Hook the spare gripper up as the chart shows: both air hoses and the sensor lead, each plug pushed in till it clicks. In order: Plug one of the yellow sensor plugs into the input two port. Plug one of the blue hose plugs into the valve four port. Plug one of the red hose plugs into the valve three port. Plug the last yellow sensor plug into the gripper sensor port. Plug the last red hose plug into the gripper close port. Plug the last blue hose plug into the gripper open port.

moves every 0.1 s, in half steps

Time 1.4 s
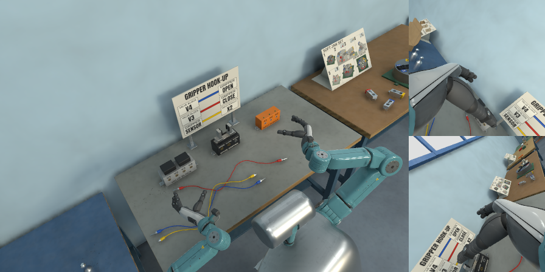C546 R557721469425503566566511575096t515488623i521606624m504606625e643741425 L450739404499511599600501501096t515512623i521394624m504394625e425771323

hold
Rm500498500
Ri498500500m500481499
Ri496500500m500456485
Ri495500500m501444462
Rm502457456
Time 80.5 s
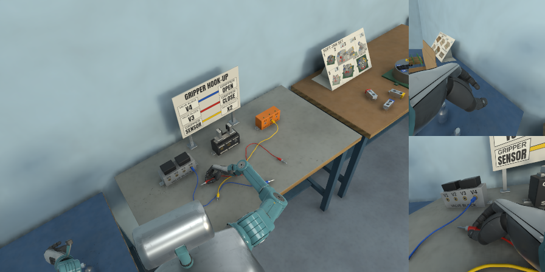C546 R459821475429557459446494584001t517536623i516559624m506544564e535783411 L315766375489557581599500513015t515474624i515432625m506457574e351786283

hold
Rt498511497
R500486500i501488496m500501499
R498464500
R500444498t500508498i501491497
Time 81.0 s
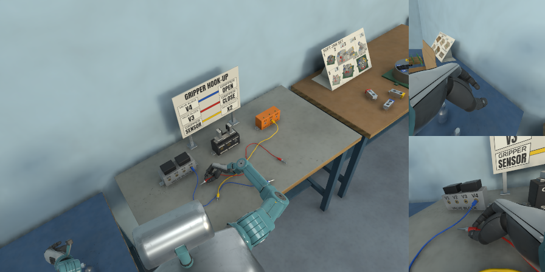C546 R458817475429557459446494584001t515536623i516559624m507545563e536782411 L315766375489557581599500513015t515474624i515432625m506457574e351786283

R503440490500498500500t501503499i501496499
R512448471500492500500t501505498i501494498e544472495
R522462448498488498500t501507498i501493498
R529478432498484498500t501509497i501491497
R533488423498482500500t501511497i501490497
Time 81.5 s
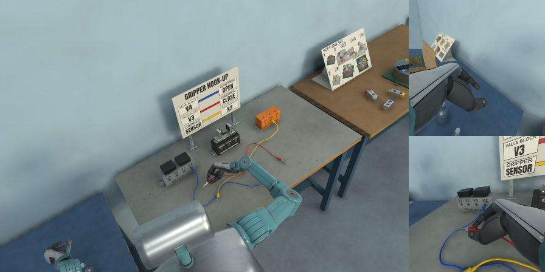C546 R464805462434558452439496579002t515535623i516559624m507545562e549775408 L315766375489557581599500513015t515474624i515432625m506457574e351786283

R534494421496480498500t502512496i502488496
R532494421496480498500t502513496
R530494420498482498500t502513496i502487495
R528496418498482498500
R516496417496482498500
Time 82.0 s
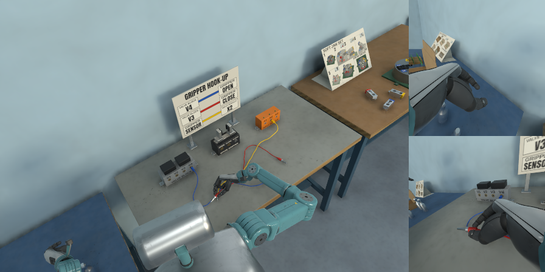C546 R472804442443558442428498569001t515536624i516559624m507545562e562769399 L315766375489557581599500513015t515474624i515432625m506457574e351786283

R502498416496482500500e528478474
R480500419498486500500
R461502425498490500500t502512496i502489496
R445502434t502509497i502491497
R434502443t501508498i501493498
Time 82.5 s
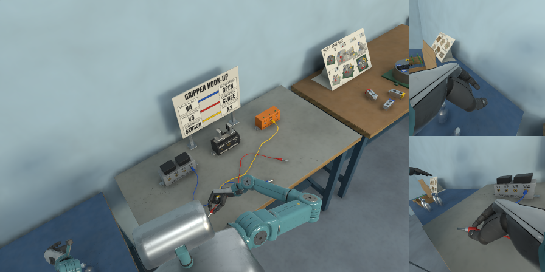C546 R464804420450557435421500561002t516536624i516559625m507545562e566766395 L315766375489557581599500513015t515474624i515432625m506457574e351786283

R430504447t501509497i501491497
R428504449500500500500t501511496i501489496
R428504451t502513496i502487496
R428504453i502487495
R441502460
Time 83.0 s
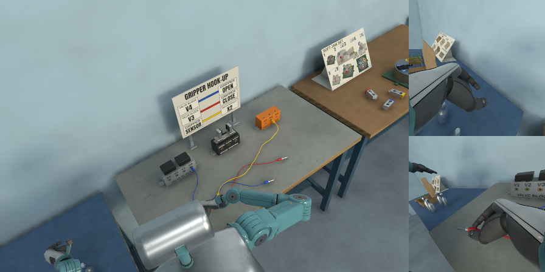C546 R445805406450557435420500561001t516536624i516559625m507545562e558773400 L315766375489557581599500513015t515474624i515432625m506457574e351786283

R458500471t502513495i502486495
R477502484t502512496i502489496
Rt501508498i501493498
Rt501505499i501495499
R500500500m500500501
